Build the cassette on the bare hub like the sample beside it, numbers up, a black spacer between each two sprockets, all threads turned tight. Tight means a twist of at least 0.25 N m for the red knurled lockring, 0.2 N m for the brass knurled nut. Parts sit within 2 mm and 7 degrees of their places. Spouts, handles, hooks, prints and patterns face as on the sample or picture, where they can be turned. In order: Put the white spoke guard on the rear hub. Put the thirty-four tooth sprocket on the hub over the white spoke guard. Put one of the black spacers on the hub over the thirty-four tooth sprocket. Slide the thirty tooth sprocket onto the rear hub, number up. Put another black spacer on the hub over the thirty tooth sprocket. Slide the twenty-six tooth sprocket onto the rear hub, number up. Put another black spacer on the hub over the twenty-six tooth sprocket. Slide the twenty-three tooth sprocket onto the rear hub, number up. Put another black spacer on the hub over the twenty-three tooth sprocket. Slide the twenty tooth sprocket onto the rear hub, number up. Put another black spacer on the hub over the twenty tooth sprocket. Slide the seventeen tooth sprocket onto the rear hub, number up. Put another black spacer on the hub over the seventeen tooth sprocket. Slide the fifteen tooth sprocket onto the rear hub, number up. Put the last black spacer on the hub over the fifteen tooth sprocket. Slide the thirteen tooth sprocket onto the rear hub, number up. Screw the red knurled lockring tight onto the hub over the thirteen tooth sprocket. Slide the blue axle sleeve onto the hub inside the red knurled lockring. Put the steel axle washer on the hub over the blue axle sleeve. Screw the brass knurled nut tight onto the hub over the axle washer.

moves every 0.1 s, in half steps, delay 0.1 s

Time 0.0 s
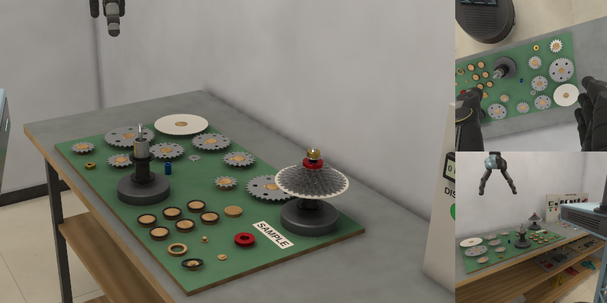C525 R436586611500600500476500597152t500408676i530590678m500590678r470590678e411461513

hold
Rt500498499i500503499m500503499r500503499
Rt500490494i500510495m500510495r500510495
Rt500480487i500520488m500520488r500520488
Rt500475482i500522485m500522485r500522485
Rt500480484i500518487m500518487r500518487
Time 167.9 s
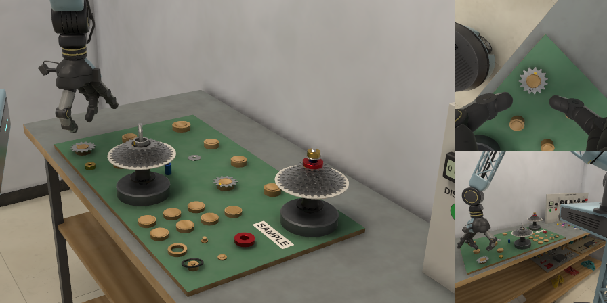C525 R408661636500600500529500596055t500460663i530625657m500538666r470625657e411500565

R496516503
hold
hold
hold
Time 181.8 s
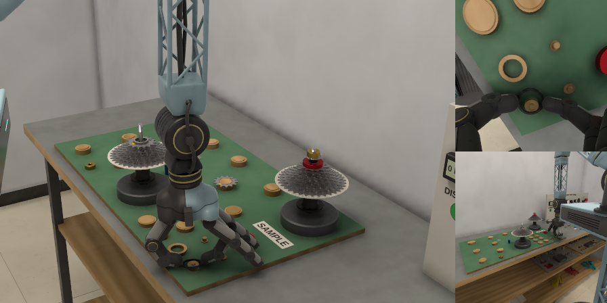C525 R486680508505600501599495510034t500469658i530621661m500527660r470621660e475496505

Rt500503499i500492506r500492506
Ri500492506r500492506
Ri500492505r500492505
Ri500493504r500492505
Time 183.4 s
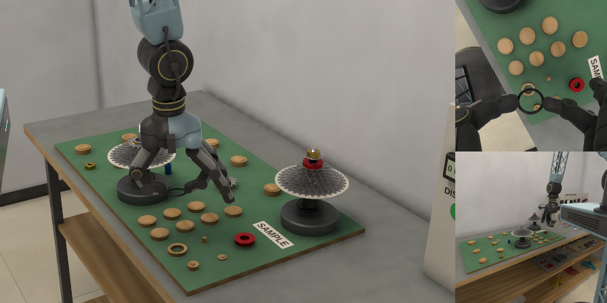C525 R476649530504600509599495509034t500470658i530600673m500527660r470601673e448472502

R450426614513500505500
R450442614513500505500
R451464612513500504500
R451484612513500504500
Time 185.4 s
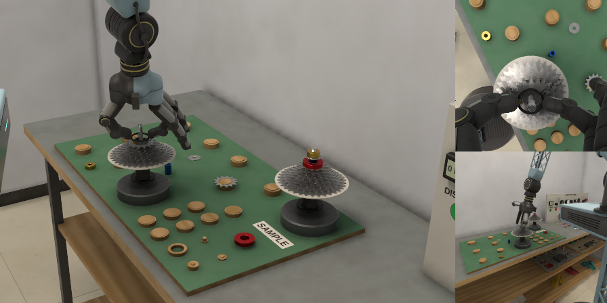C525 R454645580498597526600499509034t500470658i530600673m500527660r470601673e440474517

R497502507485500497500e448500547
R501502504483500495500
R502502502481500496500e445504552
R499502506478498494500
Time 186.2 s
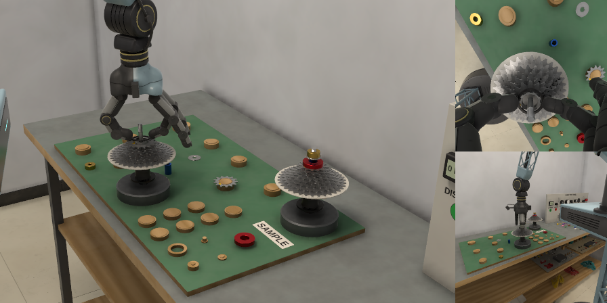C525 R454647581503600502600497509034t500470658i530600673m500527660r470601673e421475535

R499500496
R499500496502500500500
R499502496506500501500
R501502496511500502500
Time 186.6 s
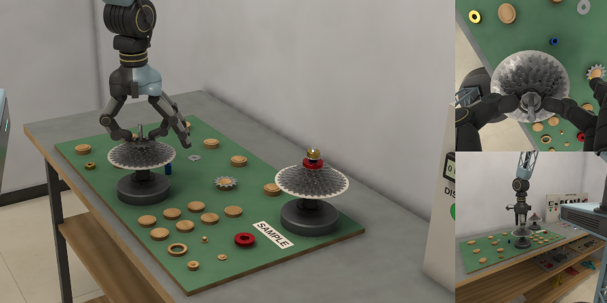C525 R454647581503600502599496509034t500470658i530600673m500527660r470601673e420476536

R501502496515500501500
R499502496517500503500
R500502498517500503500
R500502498513500502500
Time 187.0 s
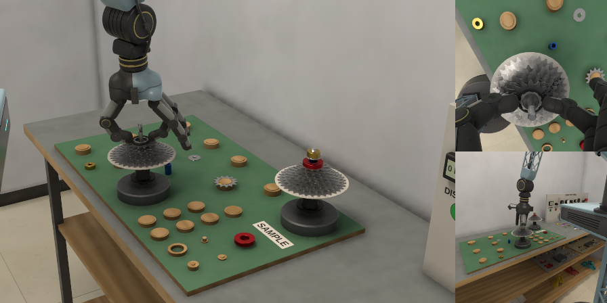C525 R454648581502599514600497509034t500470658i530600673m500527660r470601673e429475529

R500502498
hold
Ri500501500
Rt500503499m500495499
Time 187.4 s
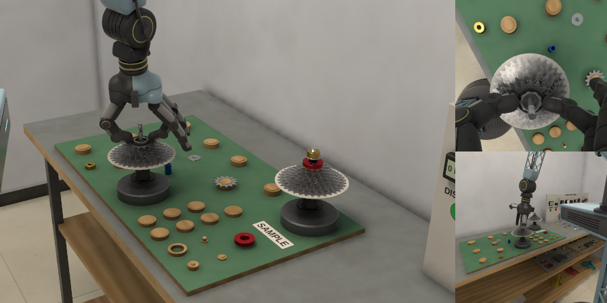C525 R454648581502599516600497509034t500470658i530600673m500527660r470601673e431474527

Ri500502500r500501500
Ri500501500
R500498500i500499500m500495498r500499500
R500494500i500499500
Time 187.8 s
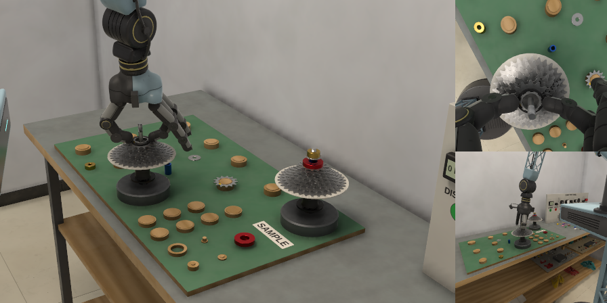C525 R454648581502599516600497509033t500470658i530602673m500527660r470602673e431474527

R500492500m500496498r500499500
R500492498t500502499i500504498m500497499r500504498
R500492500i500506497r500507497
R500492500i500507496r500507496
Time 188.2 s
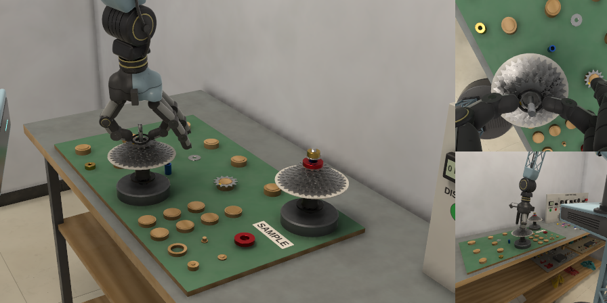C525 R454646581502599516600497509033t500470658i530604672m500527660r470604672e430473526

Ri500505497r500505497
hold
hold
R500502502490500500500i500502499r500502499
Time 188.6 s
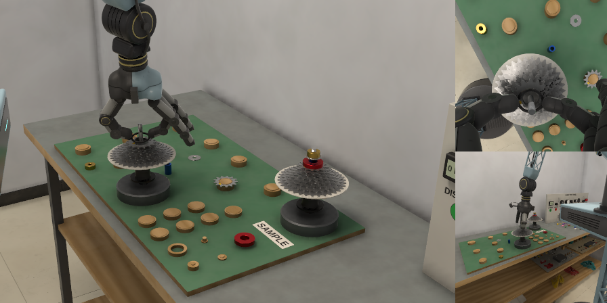C525 R454646581502599516600497509033t500470658i530608669m500527660r470608669e430473526

R501502504479500498500e466508542
R499504506473500497500
R501504504471500498500
R500504502471500498500
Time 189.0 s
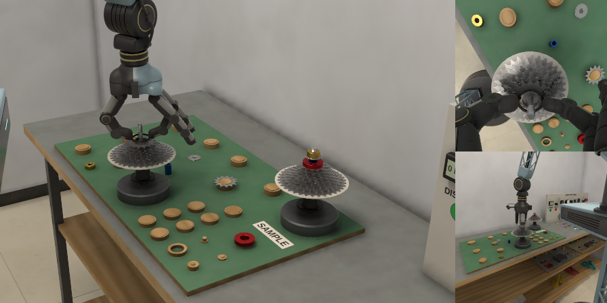C525 R454646581503600502600497509033t500470658i530610668m500527660r470610668e425475532

R499504506471500498500
R501504504477500496500
R500504502i500498501m500496498r500498501
R500504498496500499500i500497501r500497502
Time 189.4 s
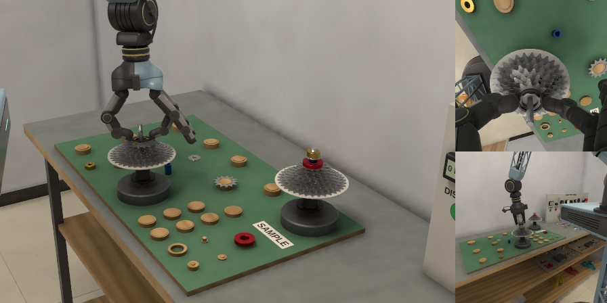C525 R454647581504599485600497509033t500470658i530610668m500527660r470610668e417480544

R501502496i500498501m500497499r500498501
R501500496i500501499r500501500
R501500496504500499500r500502499
R501502496508500500500i500502499
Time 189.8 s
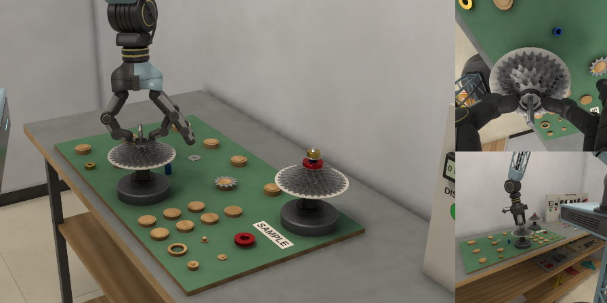C525 R454647581504599485600497509034t500470658i530609669m500526660r470610669e417480544

R501502496515500501500
R499502496517500503500
R499502496517500503500i500499501m500496499
R502502498513500502500i500497502r500499500
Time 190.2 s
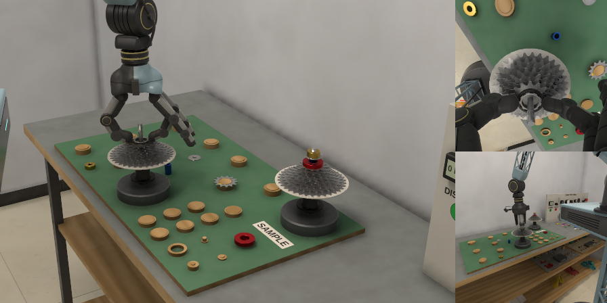C525 R454648581503600494600497509034t500470658i530610668m500526660r470610669e420478540

R500502498508500500500t500503499i500496503m500495498r500498501
R500502498i500495503r500496502
Rm500496498r500494503
hold
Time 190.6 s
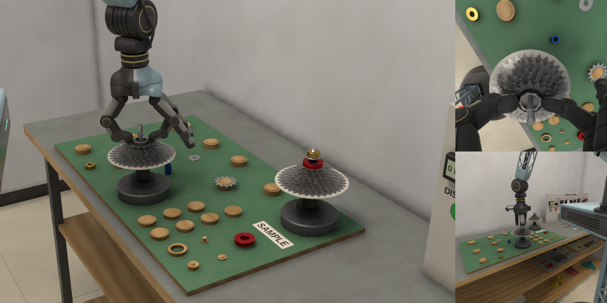C525 R454648581503600499600497509033t500469658i530606671m500526660r470607670e422477537

Ri500497501m500495498r500496502
Ri500497501r500497502
R500502500i500497501
R500504500
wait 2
Rt500502500m500497499
Rt500501500m500499500
Rt500499500m500501500
hold
Rt500498500m500502500
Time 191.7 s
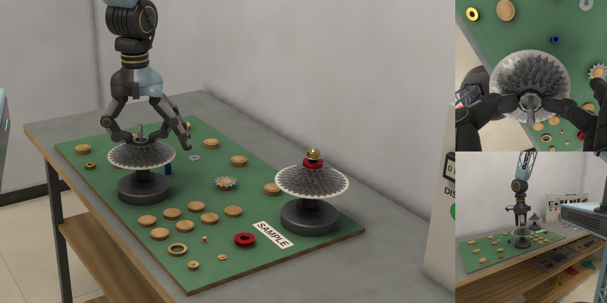C525 R454648581503600499600497509034t500469657i530600673m500527660r470601673e423477537

hold
Rt500494501m500506501
Rt500493501m500507501
Rt500493501m500507501
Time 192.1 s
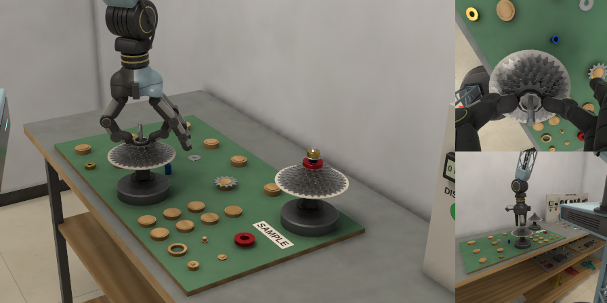C525 R454648581503600499600497509037t500468657i530600673m500528659r470601673e423477537

Rt500494501
R500498498
R500488498t500500501i500524484r500524483
R500474500t500500502i500522485
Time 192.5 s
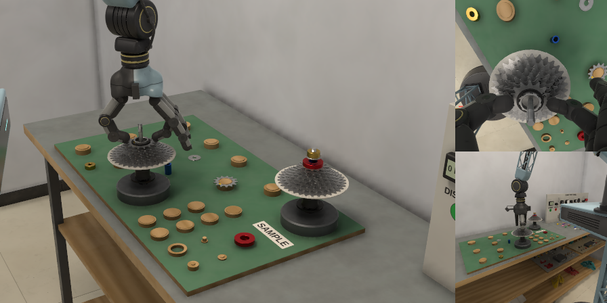C525 R454648581503600499600497509048t500462657i530600673m500534660r470601673e422477537

R504452501502498500500i500518487r500518487
R513438504502496500500i500507494m500501501r500507495
R529440504500492502500
R553458510498486502500
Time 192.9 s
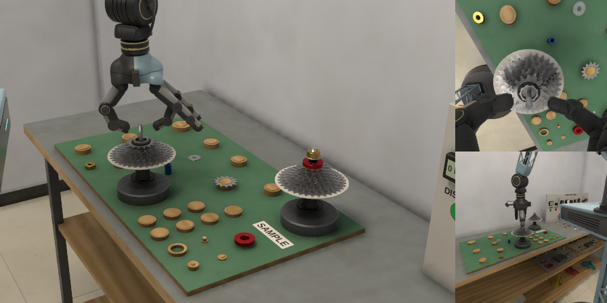C525 R455639581503600500599497510050t500462659i530623658m500535660r470625657e420472531

R580484514498478502500m500500501
R600508519500472502500
R614530520500468502500r500502498
R618548519500468502500
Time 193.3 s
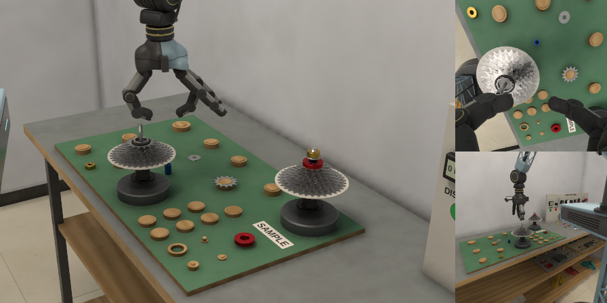C525 R470635584502600500597498525050t500462659i530624657m500536662r470623658e428473528

R616566519502470502500
R602580518502472502500
R580586512502478500500
R553582512502486500500
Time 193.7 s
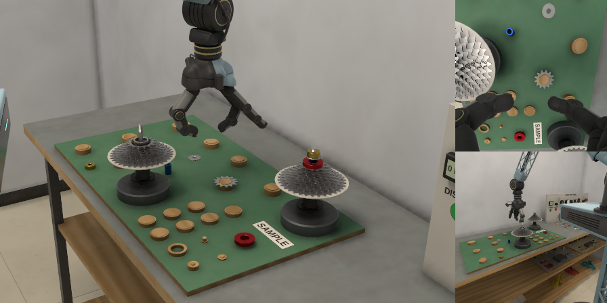C525 R494647587500600500589500546050t500462659i530624657m500535662r470623659e449488532

R528570507502492498500
R511554502
R500534500
R498520500
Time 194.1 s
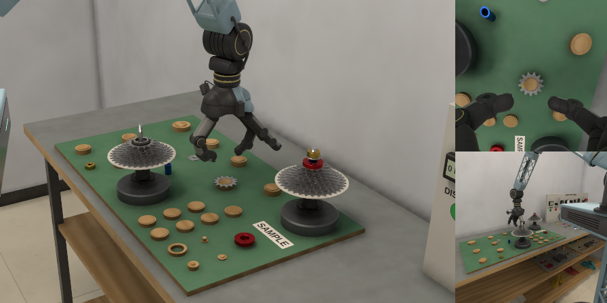C525 R502662589500600500585500553050t500462659i530624657m500535662r470623659e459500537

hold
R500502500
hold
hold
R500512498
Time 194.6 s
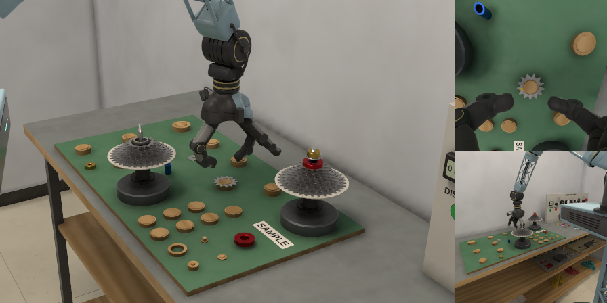C525 R502665589500600500585500552050t500462659i530624657m500535662r470623659e459501538

R498524498
R498538498
R498542500
R500540500
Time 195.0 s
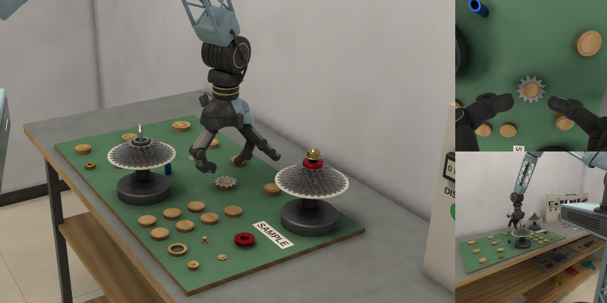C525 R502669589500600500585500552050t500462659i530624657m500535662r470623659e461504539

R500534498
R500522498
R498512500
R500504500
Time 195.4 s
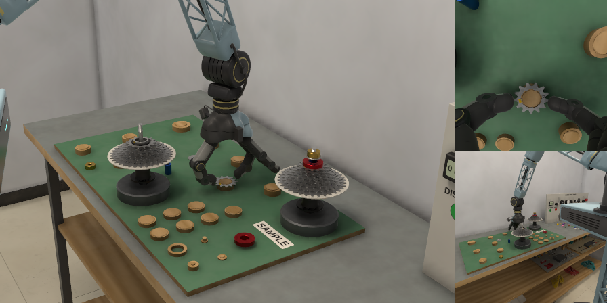C525 R502677589500600500585500552050t500462659i530624657m500535662r470623659e463510542

hold
hold
R500500500
Rt500502498m500498498r500502498
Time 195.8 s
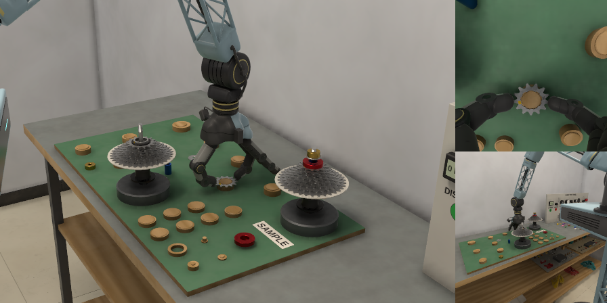C525 R502677589500600500585500552050t500462659i530624657m500535662r470623659e463510542

Rt500505498m500495498
Rt500505499
Rm500495500
Rt500499501i500500501m500497499r500502498
Rt500501500i500496504m500494498r500499501
Ri500493506r500495504
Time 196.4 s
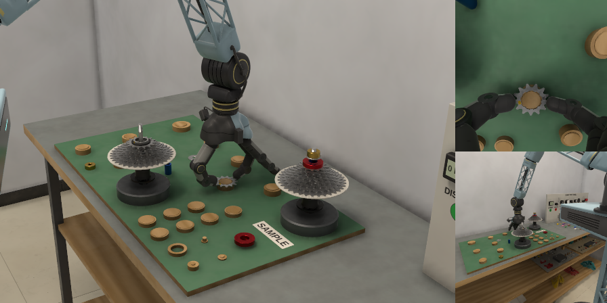C525 R502677589500600500585500552045t500465659i530625657m500533661r470622660e463510542

Rt500502498i500493506r500493505
Ri500492506r500493505
Ri500492506r500492506
Ri500492506r500492505
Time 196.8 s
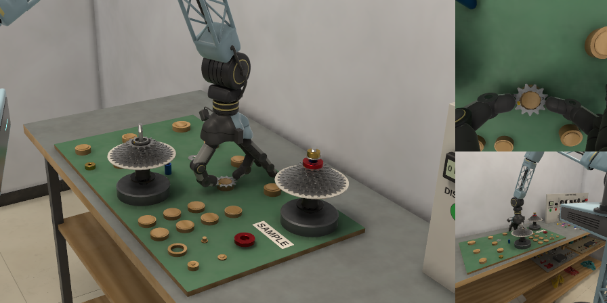C525 R502677589500600500585500552044t500465658i530617663m500532660r470614665e463510542

Ri500492505m500495498r500493505
R498494498i500493504
R498488498i500495503r500496502
R500480500i500495503r500499500
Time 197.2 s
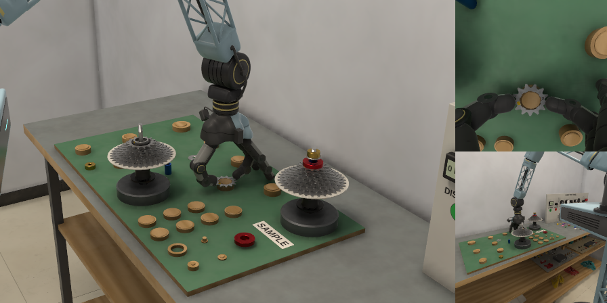C525 R502677589500600500585500552044t500464658i530606671m500531660r470606671e463509542

R500474500
R498454500r500497501
R493432497
R478410494500504500500i500498500r500496502
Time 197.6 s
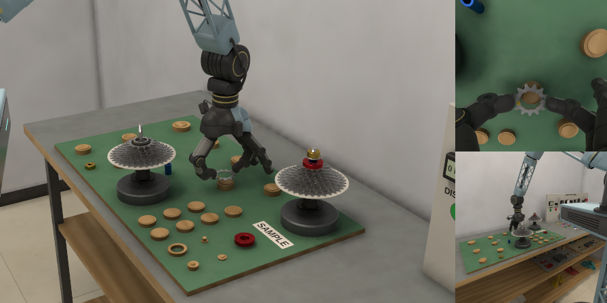C525 R501671589500600500585500552044t500464658i530602673m500531660r470604672e461505540

R458400492500506500500
R430394488498510502500
R409396484498514502500
R392408479498518502500
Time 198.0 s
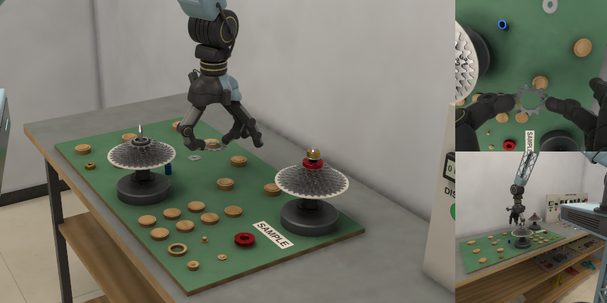C525 R493651587500600501587499549044t500464658i530600673m500531660r470601673e450489533

R383422479498520500500
R383446479498518502500
R390470479498516502500
R411492481498514502500
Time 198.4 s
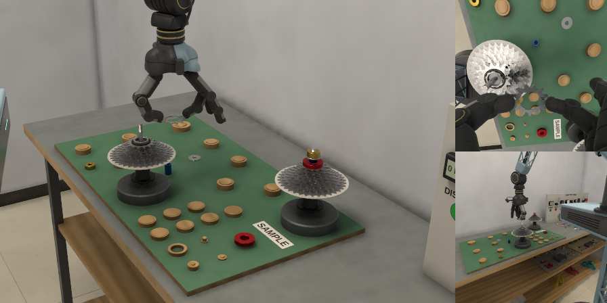C525 R469635583500600501593499537044t500464658i530600673m500531660r470600674e430473526

R434506487498512502500
R462524493
R483536497
R494544499
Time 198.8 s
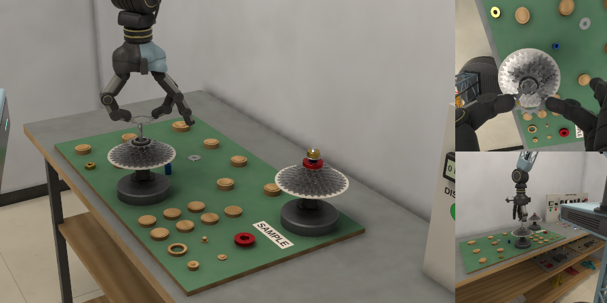C525 R455635580500600501596500529044t500464658i530600673m500531660r470600674e422470526

R498542498
R500534498
R500520500
R500508500
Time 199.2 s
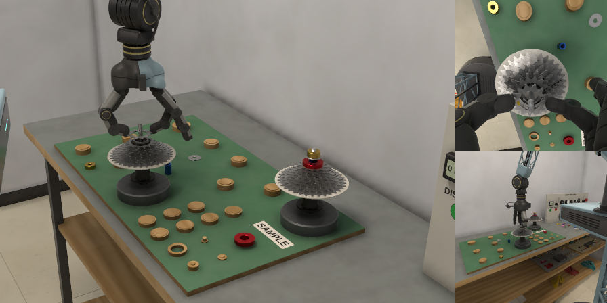C525 R454644580499600500596501529044t500464658i530600673m500531660r470600674e426474531

hold
R500500498
hold
R500500500498502498500
R501504504489502494500e478510525
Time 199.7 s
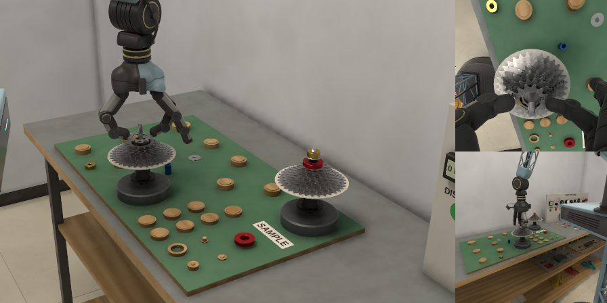C525 R454645580499600500596501529044t500464658i530600673m500531660r470600674e426475532

R501510506482502489500e470518543
R501510504486502491500e477514535
R500506502
hold
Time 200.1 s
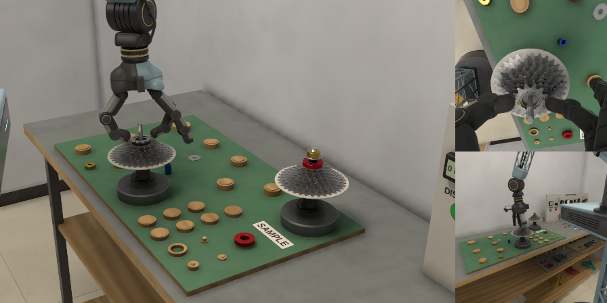C525 R454647581504600491596498528044t500464658i530600673m500531660r470600674e422477538

R502502498
hold
R501500496
R501500496506500501500
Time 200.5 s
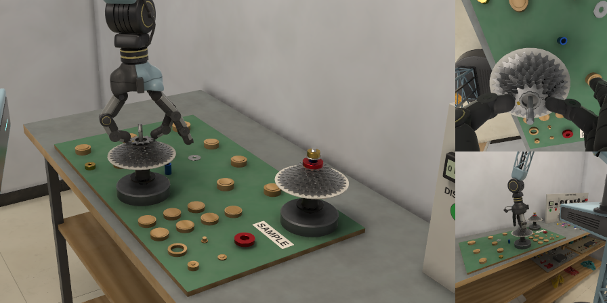C525 R454647581505599491596498527044t500464658i530600673m500531660r470600674e422478539

R501502496511500502500
R501502496511500504500
R500502498511500504500
R500502498
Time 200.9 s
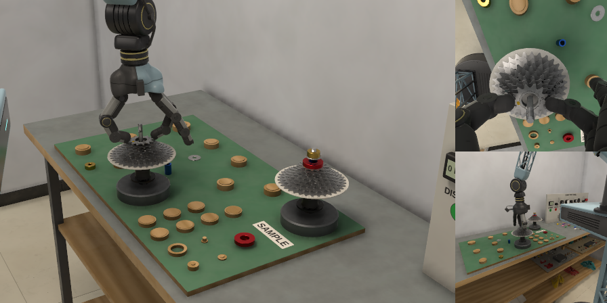C525 R454647580504600497596498527044t500464658i530600673m500531660r470600674e424477536

R500500498505500503500
R500500500502500502500
hold
hold
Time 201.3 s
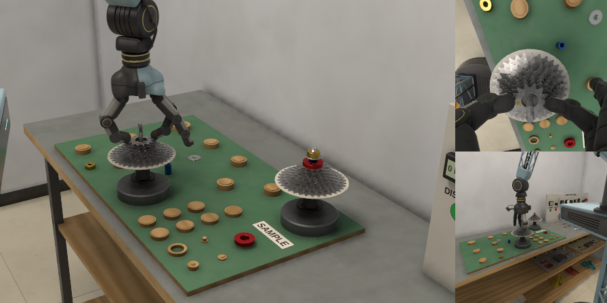C525 R455648580502600501596498527044t500464658i530600673m500531660r470600674e427476533

Rt500501500m500497499
Rt500499500m500499500
Rm500501500
Rt500499502
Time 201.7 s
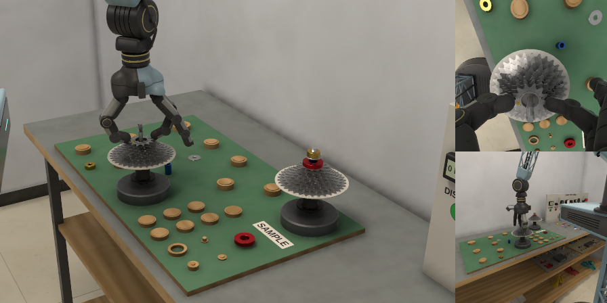C525 R454648580502600501596498527044t500463658i530600673m500531660r470600674e427476533

Rt500499503m500502500
Rt500499502
R500496500
R500488500
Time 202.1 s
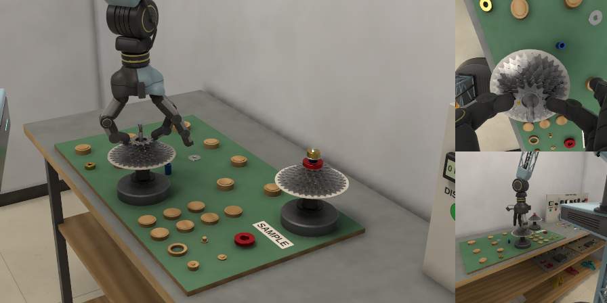C525 R454647580502600501596498527047t500462660i530600673m500533660r470600674e427476533

R502474498t500502499i500524484m500498500r500524484
R505458493500502500500t500504498i500520488m500494499r500519488
R517456484500506500500t500502498i500519487m500501500r500518486
R533466471500512500500
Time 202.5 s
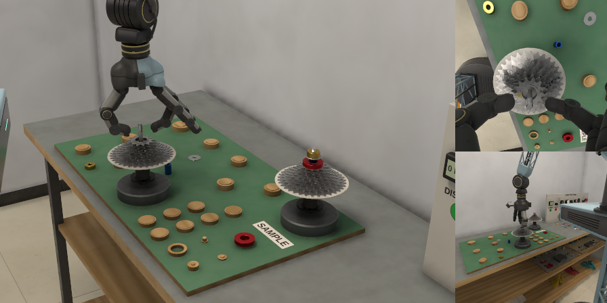C525 R455641580502600501596498526042t500464659i530620661m500530659r470619662e425473530

R552480453500518502500m500503501
R567492438500524502500
R581498425498528502500
R588500419498532500500
